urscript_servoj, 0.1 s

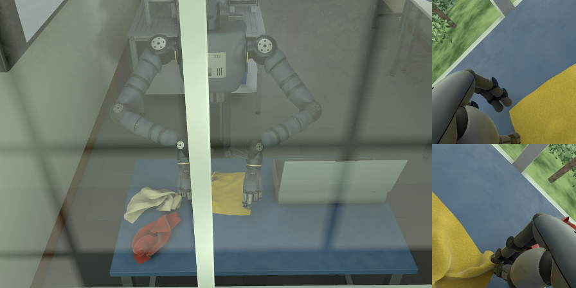R joints 55 29 -83 94 25 -64 67, 562 -65 46, 0 0 -100, 99 15 0, 0, tips 14 41 124, 23 48 125, 6 45 123, -10 43 56, -22 42 51. L joints 45 39 -69 97 23 -61 58, 569 160 44, 3 0 -100, -100 9 -3, 36, tips 15 -21 124, 23 -72 125, 6 -72 125, -10 -40 66, -21 -39 60. Torso joints 761. Base. Camera 1815 107 1272, -80 -4 -60, -4 100 -2
servoj([0.9657, 0.5015, -1.4451, 1.6363, 0.4397, -1.1195, 1.1641]) # right
rq_move(255) # right
set_thumb([0.014, 0.041, 0.124]) # right
set_index([0.023, 0.048, 0.125]) # right
set_middle([0.006, 0.045, 0.123]) # right
set_ring([-0.010, 0.043, 0.056]) # right
set_little([-0.022, 0.042, 0.051]) # right
servoj([0.7797, 0.6875, -1.2012, 1.6994, 0.4039, -1.0617, 1.0129]) # left
rq_move(160) # left
set_thumb([0.015, -0.021, 0.124]) # left
set_index([0.023, -0.072, 0.125]) # left
set_middle([0.006, -0.072, 0.125]) # left
set_ring([-0.010, -0.040, 0.066]) # left
set_little([-0.021, -0.039, 0.060]) # left
set_torso([0.761])
set_base([0.000, 0.000, 0.0000])

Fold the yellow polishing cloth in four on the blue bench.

set_thumb([0.018, 0.069, 0.111]) # right
set_index([0.019, 0.034, 0.119]) # right
set_middle([0.004, 0.036, 0.117]) # right
set_little([-0.021, 0.042, 0.051]) # right
servoj([0.7593, 0.6743, -1.2052, 1.6611, 0.3805, -1.0253, 1.0151]) # left
set_thumb([0.015, -0.022, 0.124]) # left
set_middle([0.006, -0.073, 0.125]) # left
set_ring([-0.010, -0.040, 0.065]) # left
set_base([0.000, 0.000, 0.0005])
